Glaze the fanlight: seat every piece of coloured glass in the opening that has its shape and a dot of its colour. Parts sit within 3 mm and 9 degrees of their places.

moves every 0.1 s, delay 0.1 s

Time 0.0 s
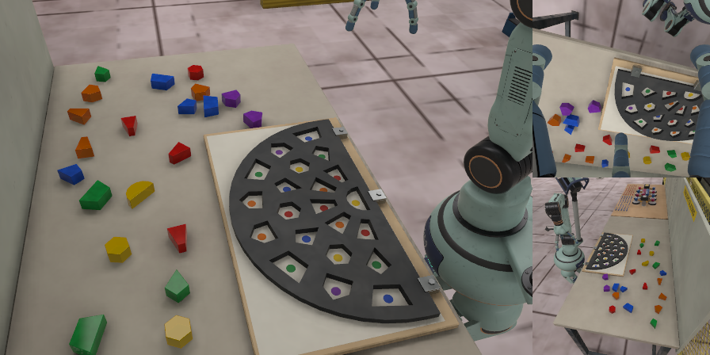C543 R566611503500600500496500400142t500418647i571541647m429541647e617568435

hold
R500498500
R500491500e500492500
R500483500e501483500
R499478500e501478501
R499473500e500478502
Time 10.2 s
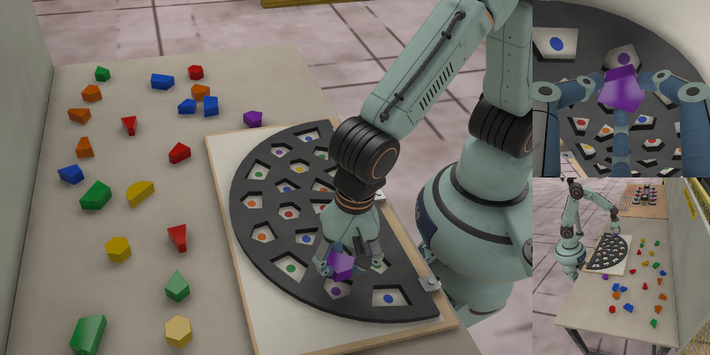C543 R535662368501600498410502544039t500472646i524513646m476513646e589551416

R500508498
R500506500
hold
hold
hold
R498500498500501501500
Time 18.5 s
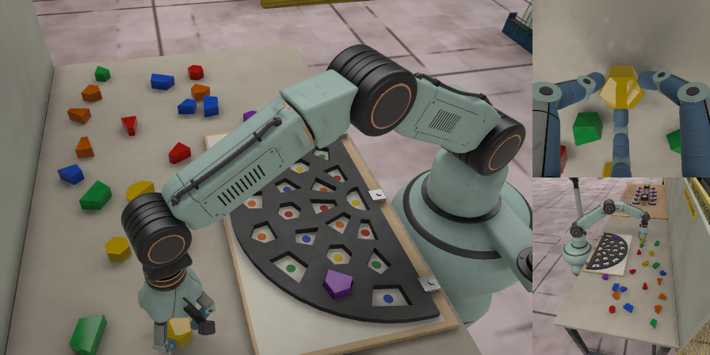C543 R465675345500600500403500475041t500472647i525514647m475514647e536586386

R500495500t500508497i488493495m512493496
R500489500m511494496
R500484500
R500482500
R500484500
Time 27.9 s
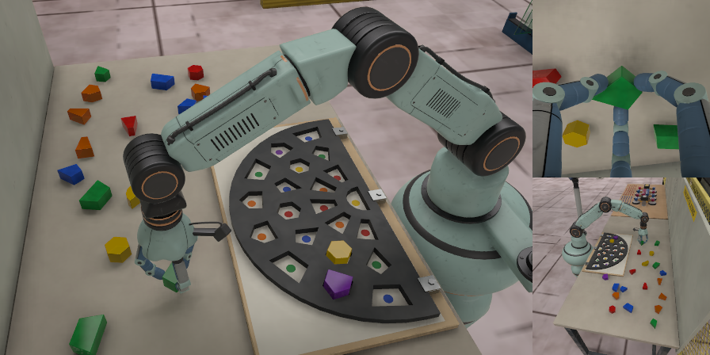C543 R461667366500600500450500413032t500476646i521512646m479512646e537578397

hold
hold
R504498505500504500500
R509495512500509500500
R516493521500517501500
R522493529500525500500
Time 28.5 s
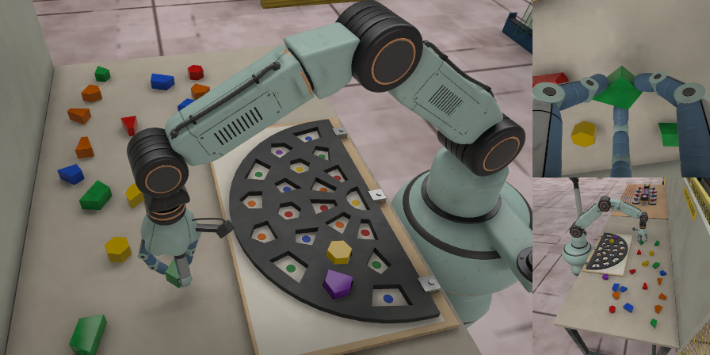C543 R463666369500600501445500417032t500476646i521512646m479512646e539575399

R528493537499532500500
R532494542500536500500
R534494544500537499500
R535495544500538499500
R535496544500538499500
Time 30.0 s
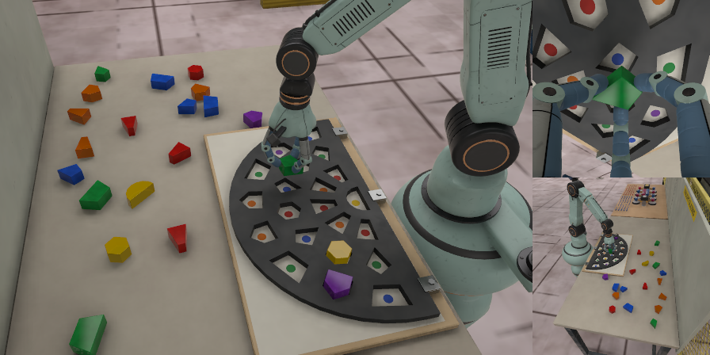C543 R516661437499600498451501587032t500476646i521512646m479512646e583544425

R533503543500537499500
R529503538500532498500
R524504531500526498500
R516504521501518499500
R508505512501510499500i489496496m511496496
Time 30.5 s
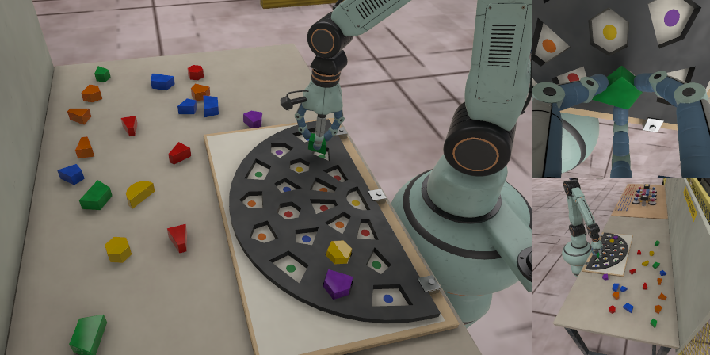C543 R533663458499600497513503599032t500476646i521512646m479512646e589543427

R503507506501504499500
R501508502
R500506500
hold
hold
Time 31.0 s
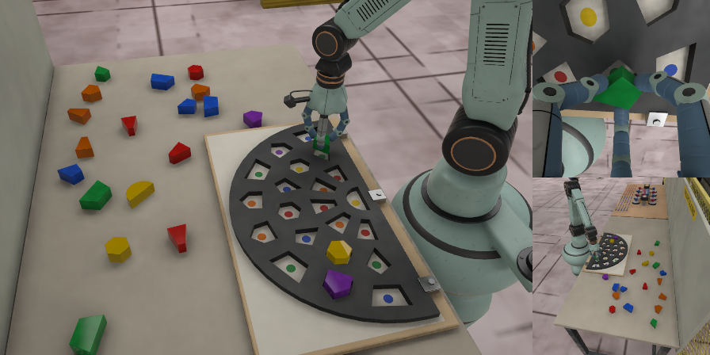C543 R535667461500600498522502597032t500476646i521512646m479512646e587543429

hold
R501502498501501501500
R501504497
R501504497501501500500
R500505499
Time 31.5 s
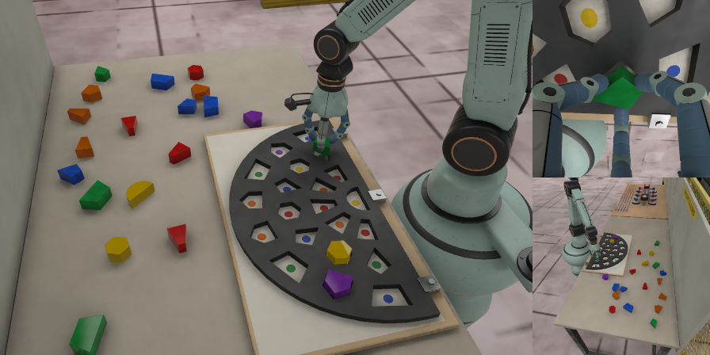C543 R536668461499600499523501597032t500476646i521512646m479512646e587543429

R500505500
R500505500
R500508500i488497496
R501510500
R501507500
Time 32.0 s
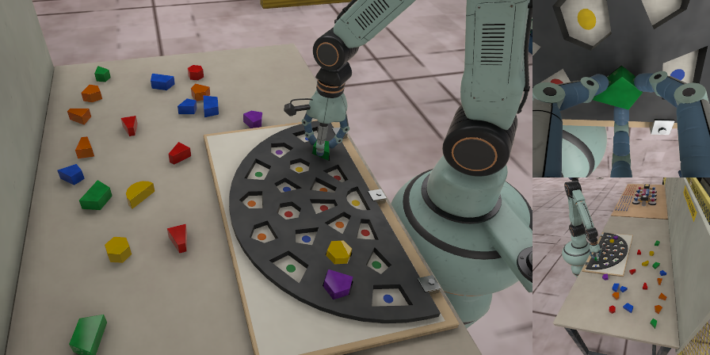C543 R536672460499600500523501597032t500476646i521512646m479512646e584544430

hold
hold
Rt500505499i491497497m508496497
Rt500502499i497499499m503499499
Rt500499500i501501500m499501500
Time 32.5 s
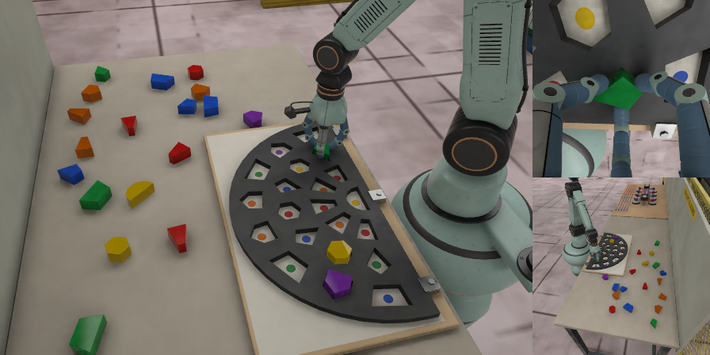C543 R536673460499600500524501597032t500476646i521513646m479512646e583544430

Rt500497500i503502500m497502500
Rt500495500i504502500m496502500
Rt500491500i508504500m493504500
Ri506503500
Rm496502500
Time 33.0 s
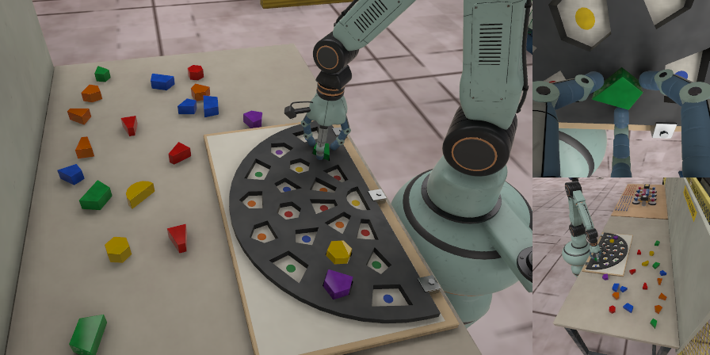C543 R536673460499600500524501597046t500469646i527516647m473516647e583544430

R500499500
R499493500
R498487501t500500501
R494488504500498500500
R488491507500497500500
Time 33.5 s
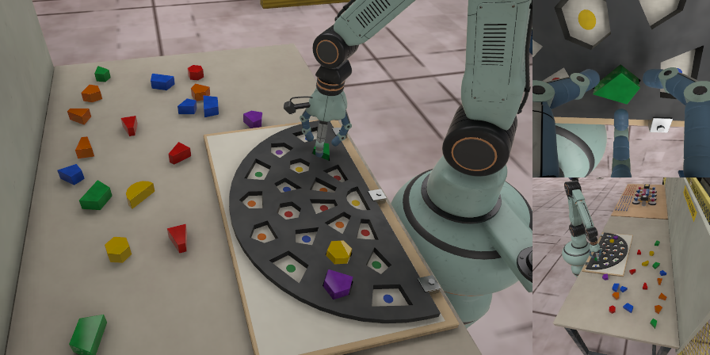C543 R535669461499600500523501597052t500466646i530517647m470517647e585544429

R477493513500495500500
R467494519500493501500
R458494525501491501500
R452495528501490500500
R451496529501489500500
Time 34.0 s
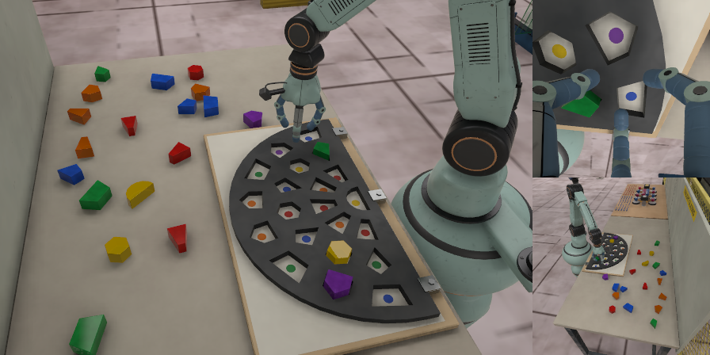C543 R518665471499600500510500599052t500466647i530517647m470517647e577546434

R450497529501489501500
R450498529501489502500
R450500529501489502500
R451501529501490501500
R450502529501490501500
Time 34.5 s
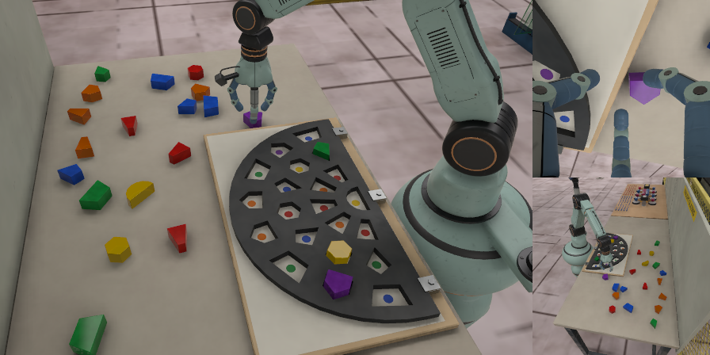C543 R491664486498600501490499599052t500466647i530517647m470517647e558557446

R450503528501489501500
R450504529501489501500
R451506529501489501500
R451509529501489502500
R457510525501491502500
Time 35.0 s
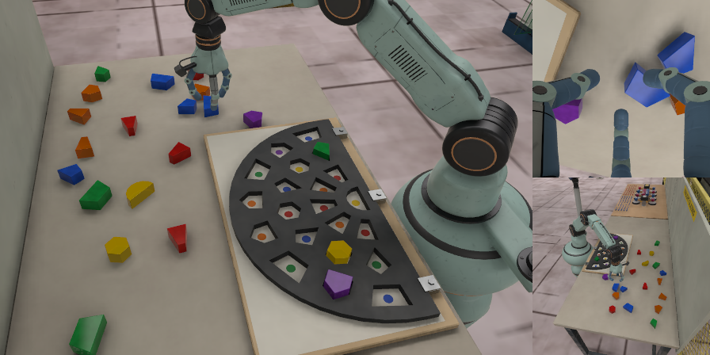C543 R464666502498600501470498595052t500466647i530517647m470517647e539579458

R465510520501493501500
R477510513501495501500
R487510507501497501500
R494505503
hold
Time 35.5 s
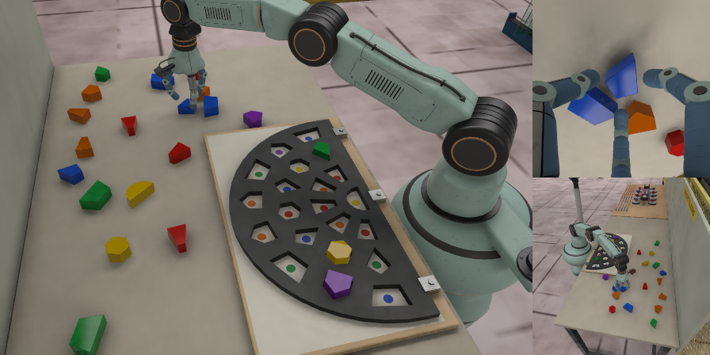C543 R450671510497600502460497592052t500466647i530517647m470517647e527604466

hold
hold
R499505501t500506500i496497500m504498500
R499509501500501501500
R500510501t500506500i496498500m504498500
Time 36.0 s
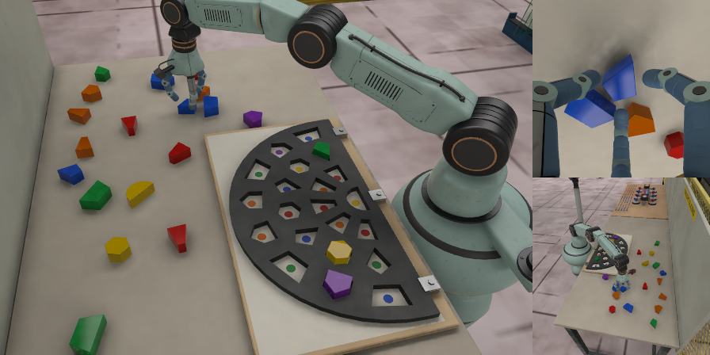C543 R449673510496600502460497592048t500469647i528516647m472516647e527606466

R500507500t500506500i495498500m504498500
R500504500t500506500i496498500m504497500
R500502500t500506500i496498500m504497500
R500501500t500506500i496497500m504497500
Rt500503499i497498499m503498499
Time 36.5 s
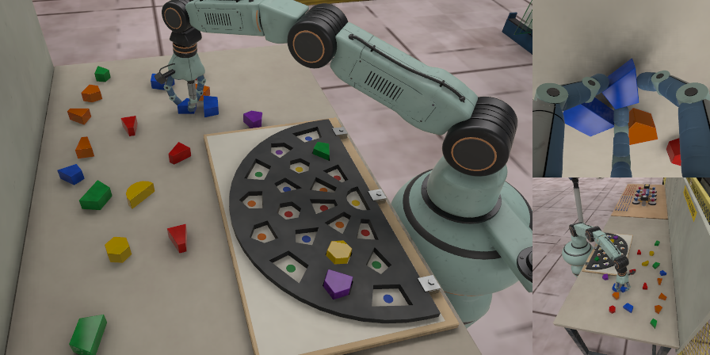C543 R449675510496600502461496592035t500477648i523513647m477514647e527606466

Rt500506497i493496497m507496497
Rt500509496i489494495m511493495
R500498500t500509496i489493495m511493495
R500495500
R500489500i490494496
R500484500
R500482500
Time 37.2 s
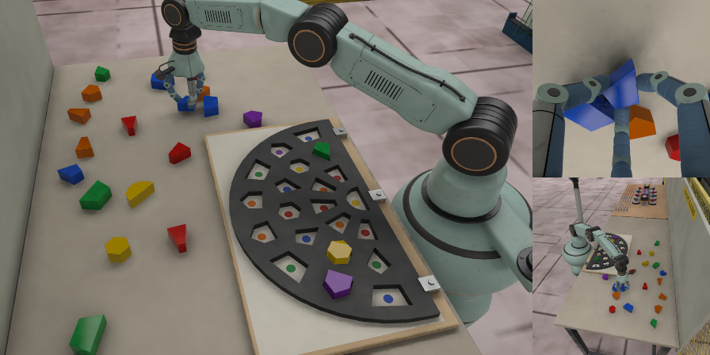C543 R449672510496600502461496592033t500478647i522513646m478514646e527605466

R500484500
R500490500
hold
hold
hold
R504497495500495500500
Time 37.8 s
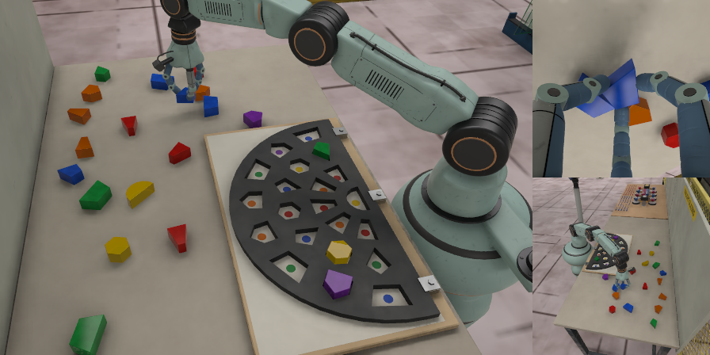C543 R449667510496600502461496592033t500478647i522513646m478514646e527604466

R509494488500489500500
R517492478500482499500
R525492470500475499500
R531492462500468499500m510492495
R535493457500463499500
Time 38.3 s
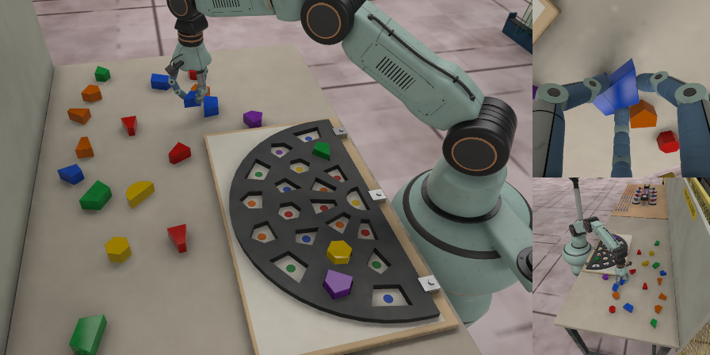C543 R456664502496600501438497578033t500478647i522513646m478514646e533587460

R537494454500460498500
R538495453500460498500
R537497453500461498500
R537498455499461498500
R537498455499461498500
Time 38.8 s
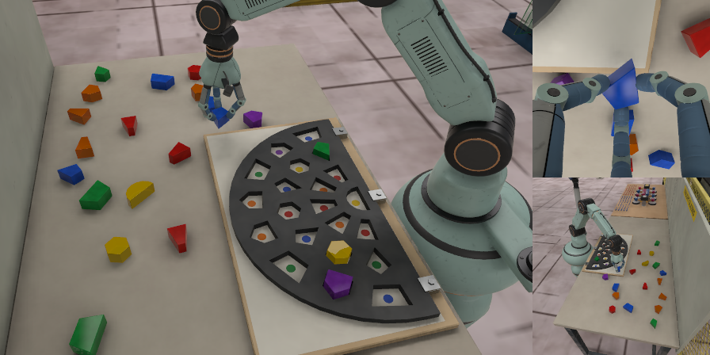C543 R476661477497600500402497517033t500478647i522512646m478513646e549563444

R537498454499460499500
R537499454499460499500
R536501454499461499500
R536502454499461499500
R535502456498462499500
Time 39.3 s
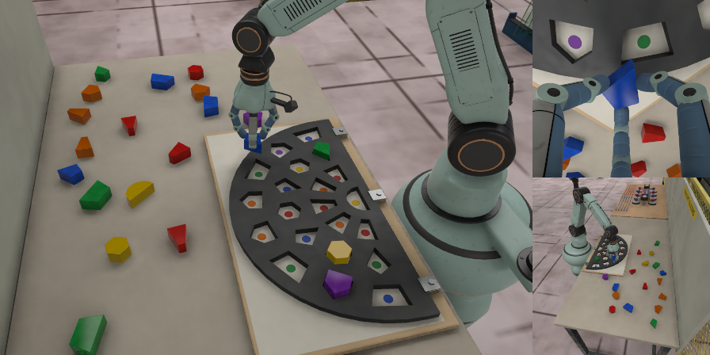C543 R497661452499600498417498445033t500478647i522512646m478513646e566551432

R531503461498467499500t500509496i490495496m509492496
R525504469498473500500
R517505479499481500500
R509506488499489499500
R504507494
